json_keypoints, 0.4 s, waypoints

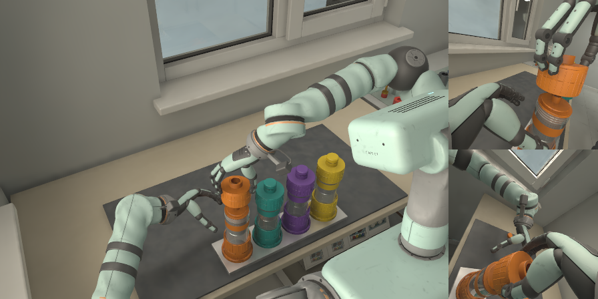R 388 153 244, 0 -1 -100, 53 85 -1, 58, tips 13 4 104, 18 72 105, 3 76 105. L 415 189 154, -51 -66 -56, -79 61 0, 76, tips 13 5 105, 18 -84 105, 4 -84 105. Base. Camera -157 447 886, 68 -34 -65, -46 -89 -3
{"right": {"points": [388.1, 154.0, 364.0, 366.9, 120.5, 244.2, 408.1, 186.3, 243.7], "thumb": [13.0, 4.0, 104.3], "index": [17.7, 72.4, 105.2], "middle": [3.3, 76.2, 105.0]}, "left": {"points": [476.2, 267.7, 220.4, 377.1, 218.5, 153.6, 453.3, 159.5, 153.4], "thumb": [12.6, 5.1, 104.5], "index": [17.8, -84.1, 105.5], "middle": [3.6, -83.8, 105.1]}, "base": [0.0, 0.0, 0.000]}

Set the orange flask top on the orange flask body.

{"right": {"points": [390.3, 169.2, 360.1, 367.2, 131.4, 244.4, 399.8, 183.5, 237.4], "thumb": [13.0, 22.6, 103.2], "index": [17.2, 63.8, 105.2], "middle": [4.3, 66.7, 104.0]}, "left": {"points": [460.2, 246.5, 203.9, 361.2, 197.2, 137.1, 437.0, 138.5, 137.0], "thumb": [12.7, 5.2, 104.5], "index": [17.7, -84.0, 105.5], "middle": [3.7, -84.0, 105.1]}}
